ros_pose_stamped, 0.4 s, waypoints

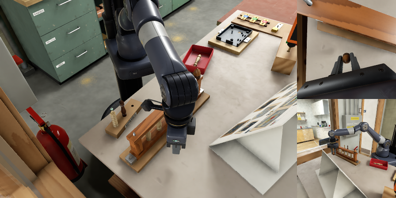R 695 -56 973, 0 -1 -100, -88 47 0, 24. Camera 1033 -223 1561, -67 19 -72, 34 94 -7
pose: {position: {x: 0.6946, y: -0.0559, z: 0.9725}, orientation: {x: 0.514, y: -0.858, z: 0.002, w: 0.003}}
gripper: {position: 0.0243}

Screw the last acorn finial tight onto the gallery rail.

pose: {position: {x: 0.6790, y: -0.0937, z: 1.0448}, orientation: {x: 0.794, y: -0.608, z: -0.002, w: 0.001}}
gripper: {position: 0.0000}
